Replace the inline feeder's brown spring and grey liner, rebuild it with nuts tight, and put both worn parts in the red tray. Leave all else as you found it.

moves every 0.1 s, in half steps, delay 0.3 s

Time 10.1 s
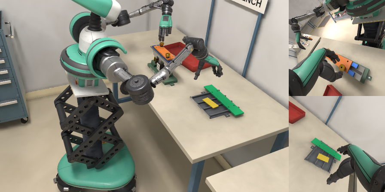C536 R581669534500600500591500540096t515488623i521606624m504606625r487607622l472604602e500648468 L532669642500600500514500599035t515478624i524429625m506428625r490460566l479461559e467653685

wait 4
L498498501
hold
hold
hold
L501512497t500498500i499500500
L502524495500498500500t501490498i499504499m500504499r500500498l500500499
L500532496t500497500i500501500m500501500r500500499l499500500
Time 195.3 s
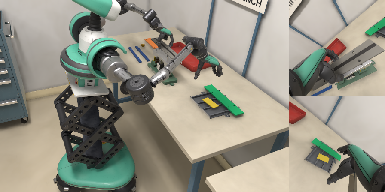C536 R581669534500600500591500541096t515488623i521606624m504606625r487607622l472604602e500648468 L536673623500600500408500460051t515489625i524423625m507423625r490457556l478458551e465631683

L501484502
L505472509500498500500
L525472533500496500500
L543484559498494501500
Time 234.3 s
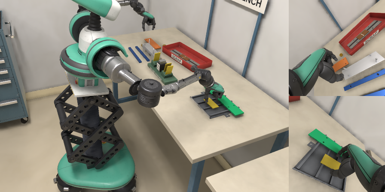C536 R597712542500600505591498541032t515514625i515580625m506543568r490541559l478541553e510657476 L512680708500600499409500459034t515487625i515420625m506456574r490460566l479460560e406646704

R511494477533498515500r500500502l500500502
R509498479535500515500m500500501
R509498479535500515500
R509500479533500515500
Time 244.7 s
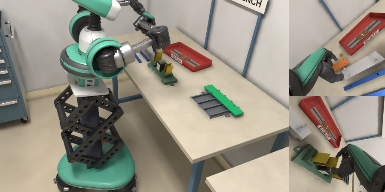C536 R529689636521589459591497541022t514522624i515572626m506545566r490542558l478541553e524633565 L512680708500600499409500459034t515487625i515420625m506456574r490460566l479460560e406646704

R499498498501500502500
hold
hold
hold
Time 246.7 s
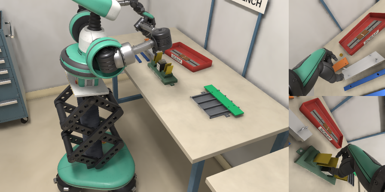C536 R529692637518592466591497541022t514522624i515572626m506545566r490542558l478541553e526635562 L512680708500600499409500459034t515487625i515420625m506456574r490460566l479460560e406646704

R499510503
R499510503
R499510503
R499510503e498500505
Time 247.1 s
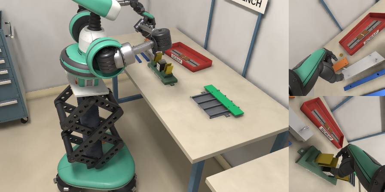C536 R529694637518592466591497541022t514522624i515572626m506545566r490542558l478541553e526636563 L512680708500600499409500459034t515487625i515420625m506456574r490460566l479460560e406646704

R499510503e498500505
R499508503e498500505
R498508501t502506499r500500501
R498506501
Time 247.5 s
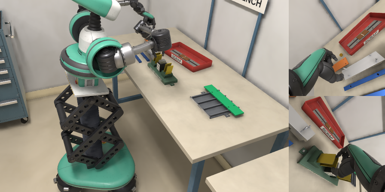C536 R529696638518592466591497541022t514522624i515572626m506545566r490542558l478541553e525637564 L512680708500600499409500459034t515487625i515420625m506456574r490460566l479460560e406646704

Rt502507499
R500500500t502508499i500491498r500500499
Rt503509499i501491498m500500499r500501498l500501499
Rm500500498
Rr500501498l500501499
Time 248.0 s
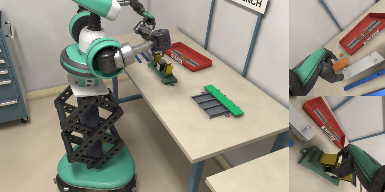C536 R528697638518592466591497541022t514522624i515572626m506545566r490542559l478541553e525637564 L512680708500600499409500459034t515487625i515420625m506456574r490460566l479460560e406646704

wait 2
R499500498t501506499i500494499
R499498498t500502500i500498500
Rt500499500i500501500
R500494500t500498500i500501500
R501484497t500498500i500502500
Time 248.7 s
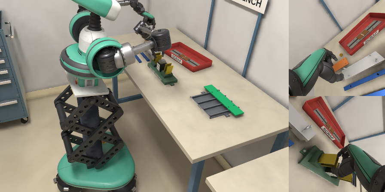C536 R528697638518592466591497541022t515522625i515572625m506545564r490543556l478542552e525637564 L512680708500600499409500459034t515487625i515420625m506456574r490460566l479460560e406646704

R504470492t500498500i500502500
R503462490t500494500i500506500m500499502r500499502l500500501
R504460488m500499506r500498504l500498504
R504458488t501495500m500500506r500499503l501498505
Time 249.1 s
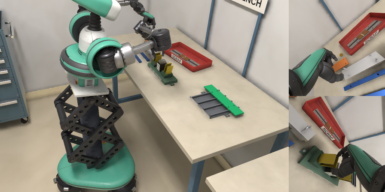C536 R528696638518592466591497541025t514520625i515574625m506545564r490543556l478542552e525636564 L512680708500600499409500459034t515487625i515420625m506456574r490460566l479460560e406646704

R509456484m500500506r500499507l501498504
R524454466503500501500m500500505r500499505l500500503
R543454444505500502500r500499505l500500502e522478426 L501500497
R558458425508500504500l500500502e524480404 L505510485
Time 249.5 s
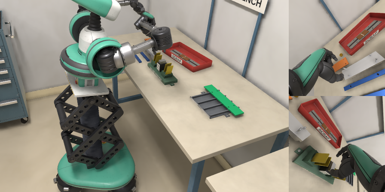C536 R529688635518592467591497541033t514514625i515580625m506544569r490541560l478540555e526633561 L512680708500600499409500459034t515487625i515420625m506456574r490460566l479460560e406646704

R563466417508500504500m500500501e522488392 L512524470
R568476413508500505500e519500389 L519548454
R571480414508500505500l501500501 L524566444
R570484412508500505500 L522582449
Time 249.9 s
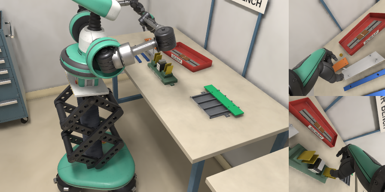C536 R537679626517594470591497541034t515513625i515580625m506544573r490540566l478540558e530629547 L512681707500600499409500459034t515487625i515420625m506456574r490460566l479460560e406646704

R570486412510500505500 L516584462502500499500
R570488412510500505500 L509568478
R570490412508502505500e479516403 L503548490
R568492413508500505500e473516410 L501526497
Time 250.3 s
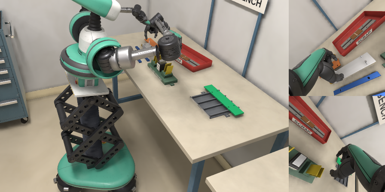C536 R551674608513596476591497541034t515513625i515580625m506544574r490540566l479539559e532630524 L517693697500600499409500459034t515487625i515420625m506456574r490460566l479460560e411648704

R569494415510500505500e471516421 L500514500
R570498412510500505500
R572498412510500505500
R572500412508500505500
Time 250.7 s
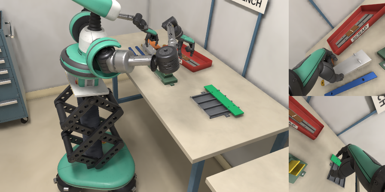C536 R566672590510598483591498540034t515513625i515580625m506544574r490540566l479539560e528634504 L518704694500600500409500460034t515487625i515420625m506456574r490460566l479460560e413650704

R571502414508500505500 L498500501
R571506414510500505500
R571510414510500503500
R567516416510502503500e483508476
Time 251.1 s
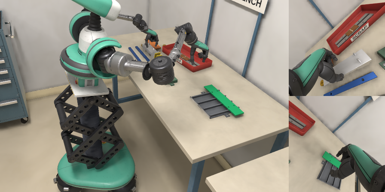C536 R580672573506599490591499540034t515513625i515580625m506544574r490540566l479539560e522639490 L518705694500600500409500459034t515487625i515420625m506456574r490460566l479460560e413650705

R562520424508502504500
R545522443507500502500
R529524464505500502500
R515516482
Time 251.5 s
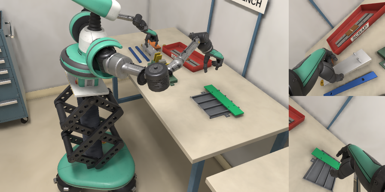C536 R595675555502600496592500540034t515513625i515580625m506544574r490540566l479539560e517642483 L518705694500600500409500459034t515487625i515420625m506456574r490460566l479460560e412650704

R506512493500500500500
hold
hold
hold
